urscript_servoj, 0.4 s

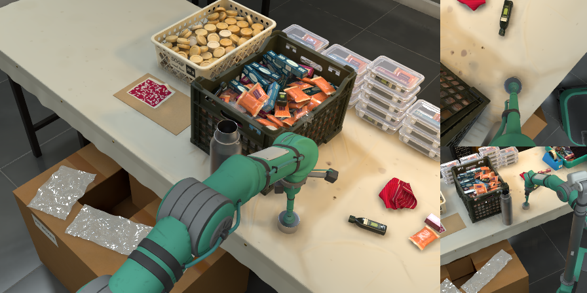R joints -52 48 19 51 -15 59 -144, 529 598 786, 11 15 -98, 0 -99 -15, 40. Torso joints 513. Camera 271 -211 1891, 5 70 -71, 100 -4 4
servoj([-0.9036, 0.8372, 0.3375, 0.8974, -0.2693, 1.0258, -2.5079])
rq_move(0)
set_torso([0.513])

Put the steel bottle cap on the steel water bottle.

servoj([-0.9043, 0.8595, 0.3401, 0.8847, -0.2650, 1.0086, -2.5018])
rq_move(255)
